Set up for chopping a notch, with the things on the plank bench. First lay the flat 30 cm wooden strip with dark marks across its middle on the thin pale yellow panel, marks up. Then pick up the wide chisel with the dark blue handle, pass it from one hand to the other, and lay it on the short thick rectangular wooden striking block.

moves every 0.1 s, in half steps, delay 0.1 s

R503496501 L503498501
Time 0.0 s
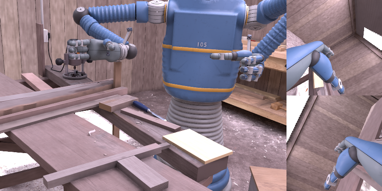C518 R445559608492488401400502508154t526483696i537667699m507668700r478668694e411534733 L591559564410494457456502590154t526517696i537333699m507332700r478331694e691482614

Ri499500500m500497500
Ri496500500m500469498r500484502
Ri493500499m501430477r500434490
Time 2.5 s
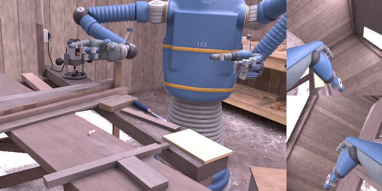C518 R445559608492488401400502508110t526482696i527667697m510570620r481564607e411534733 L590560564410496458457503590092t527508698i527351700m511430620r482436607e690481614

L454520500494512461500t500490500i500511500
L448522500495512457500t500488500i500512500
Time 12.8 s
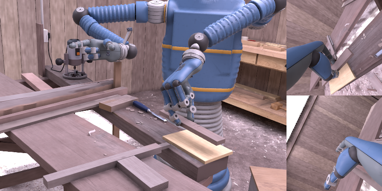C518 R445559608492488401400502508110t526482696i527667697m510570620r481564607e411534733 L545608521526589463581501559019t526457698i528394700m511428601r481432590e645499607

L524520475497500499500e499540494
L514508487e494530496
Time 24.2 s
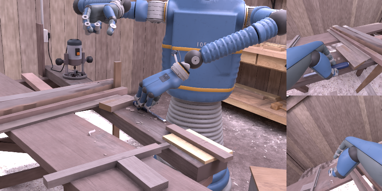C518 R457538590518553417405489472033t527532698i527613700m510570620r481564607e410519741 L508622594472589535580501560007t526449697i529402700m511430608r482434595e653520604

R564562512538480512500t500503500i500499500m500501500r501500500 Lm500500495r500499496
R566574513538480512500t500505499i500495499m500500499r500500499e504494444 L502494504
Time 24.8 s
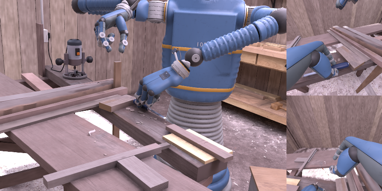C518 R475561594524581447413493451020t527542697i528607699m511569618r481565605e412516725 L508617594472589535580502560008t526449697i529402700m511428601r481432590e655517604

R568592506530484509500i499505501 L492410486500502500500
R565588505525488507500 L483408466
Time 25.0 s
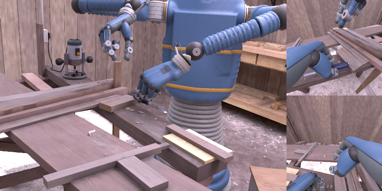C518 R479567595524586454416495447022t526541698i528608700m511570618r481565605e412516722 L508612594472590534580502560008t526449697i529402700m511428601r481432590e655515604

R559578505517492504500m500500501 L477420451501504502500
R552568504510494504500 L475436446501504502500
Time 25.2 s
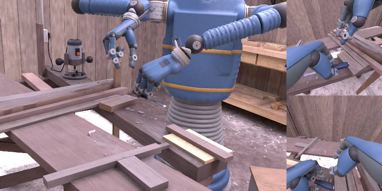C518 R484576596523589461417497444026t526539698i527611700m511570619r481565607e414516715 L506604591472590534580502560008t526449697i529402700m511428601r481432590e655513604

R541554504 L478454453
R533540506503498501500 L483468464
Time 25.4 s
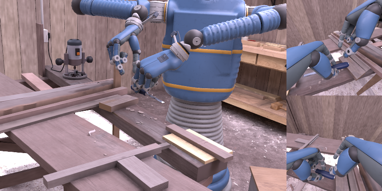C518 R489583596522591464419497442027t526538698i527611700m511570620r481565607e416517708 L503598585473589536581501558008t526449697i529402700m511428601r481432590e653516604

R522522506 L490478481
R511508506
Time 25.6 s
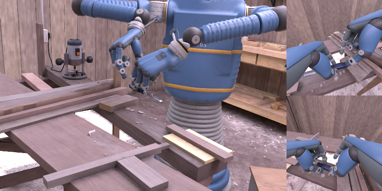C518 R491585596522591465419497442027t526538698i527611700m511570620r481565607e416517706 L502597583473589536582501558008t526449697i529402700m511428601r481432590e652516604

L502494499
hold
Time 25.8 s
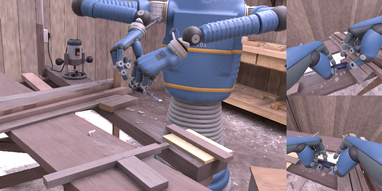C518 R492586597523591465419498442027t526538698i527611700m511570620r481565607e416518705 L502596582473589536581502558008t526449697i529402700m511428601r481432590e652516604

hold
hold
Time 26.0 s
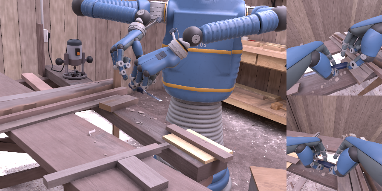C518 R491586596523591465419498442027t526538698i527611700m511570620r481565607e416518705 L502596582472589535581502558008t526449697i529402700m511428601r481432590e652516604

hold
R503494503
hold
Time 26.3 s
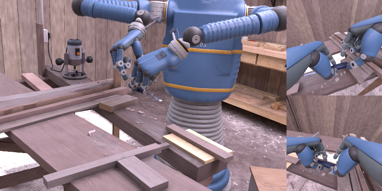C518 R491586596523591465419498442027t526538698i527611700m511570620r481565607e416518705 L502596582472589535581502558008t526449697i529402700m511428601r481432590e652516604

hold
R503494503
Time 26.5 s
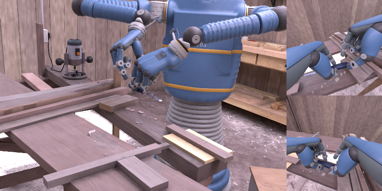C518 R491586597523591465419498442027t526538698i527611700m511570620r481565607e416517705 L502596582472589535581502558008t526449697i529402700m511428601r481432590e652516604

hold
hold
R507512497e505516487
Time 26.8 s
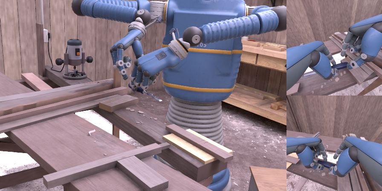C518 R492586597523591465419498442027t526538698i527611700m511570620r481565607e416517706 L502596582472589535581502558008t526449697i529402700m511428601r481432590e652516604

R511528491 Le487508501
R515544485500502500500
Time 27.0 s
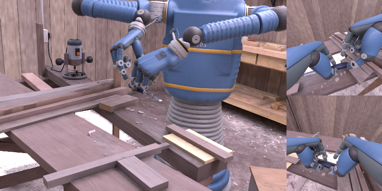C518 R492586597523591465419498442027t526538698i527611700m511570620r481565607e416517705 L502596582472589535581502558008t526449697i529402700m511428601r481432590e652516604

R516544482
R515540485
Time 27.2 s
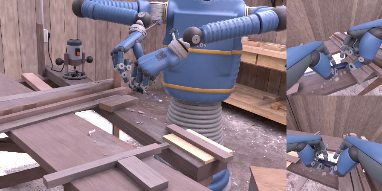C518 R493590595523591465419498442027t526538698i527611700m511570620r481565607e417520703 L502596582472589535581502558008t526449697i529402700m511428601r481432590e652516604

R512532488
R508520494
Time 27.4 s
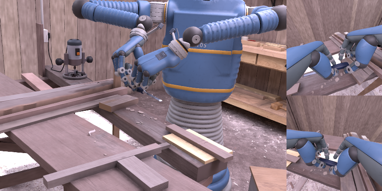C518 R494594593523591465418498443027t526538698i527611700m511570620r481565607e418521700 L502596582472589535581502558008t526449697i529402700m511428601r481432590e652516604

hold
hold
